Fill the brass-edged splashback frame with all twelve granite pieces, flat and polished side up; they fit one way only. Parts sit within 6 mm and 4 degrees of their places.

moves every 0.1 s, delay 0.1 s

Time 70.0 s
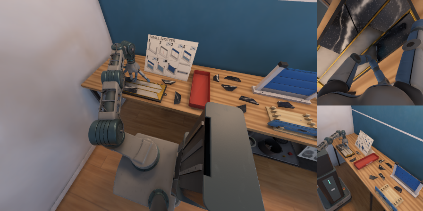C554 R448647426500600499530501595000t500493658i625500638m500509658r376500638e439590358 E426554

R498504501t500505498i496500503m500494497r505500505
R495501502t500504498i496500503r506500505
R494500502501500500500t500505498i495500504m500493497
R494500502t500504498i495500504m500494497r503500502
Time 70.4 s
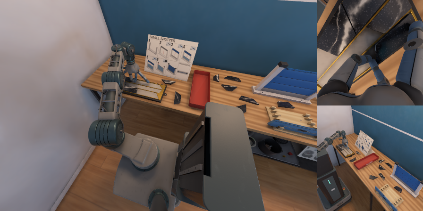C554 R447648426500600500530500595000t500493658i620500641m500508658r382500643e438592359 E426554

R495500501t500503498m500495497r504500503
R497500501i496500503r503500502
R500500500
R502499500i497500502r502500502
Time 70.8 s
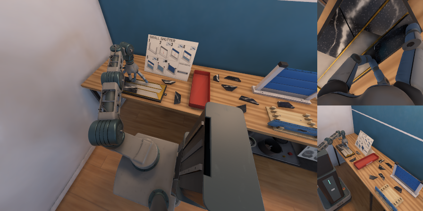C554 R445648427500600500530500595000t500493658i616500645m500508658r385500645e437592359 E426554

R504498499t500503498i497500502r502500502
R506498498i497500502r503500502
Ri498500502r502500501
hold
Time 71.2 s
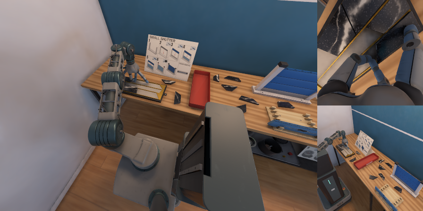C554 R447647426500600500530500595000t500493658i613500647m500508658r388500648e438591358 E426554

Ri499500501r501500500
Rm500496497
Rt500502498
hold
R500499500
R500496500m500496498e500495500
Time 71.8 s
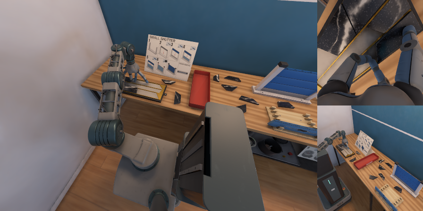C554 R447647426500600500530500595000t500493657i612500648m500508657r389500648e438591358 E426554

R500490500e500490500
R500484500e500483500
R500478500e500477500
R500473500e501473499
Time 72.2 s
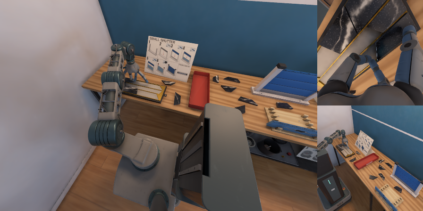C554 R447647426500600500530500595000t500493657i612500648m500508657r389500648e438589358 E426554

R500476500e500475499
R501478499t500502499m500497498e500477500
R500479500e499478500
R500477500e500477500
